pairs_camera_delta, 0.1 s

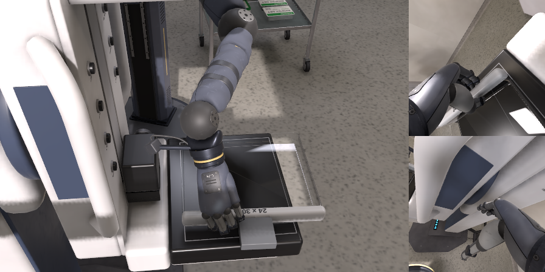R -310 -263 881, 0 73 68, -27 66 -70, 96, tips 15 -12 123, 21 106 124, 4 106 125, -13 107 122, -28 104 102. L 31 171 829, 25 60 76, -5 -78 63, 20, tips 15 -26 124, 22 -61 125, 3 -61 124, -12 -60 122, -28 -60 109. Camera 723, 0 -73 -68

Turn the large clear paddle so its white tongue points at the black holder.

R: position x=+0 y=+0 z=+0 | L: position x=+1 y=-3 z=-1 rotation rx=-3.5 ry=+1.0 rz=-1.8 grip=-15 thumb thumb_x=+5 thumb_y=-45 thumb_z=-22 index index_x=-3 index_y=+23 index_z=-10 middle middle_x=+1 middle_y=+11 middle_z=-5 ring ring_x=+1 ring_y=+9 ring_z=-3 little little_x=+1 little_y=+1 little_z=+0
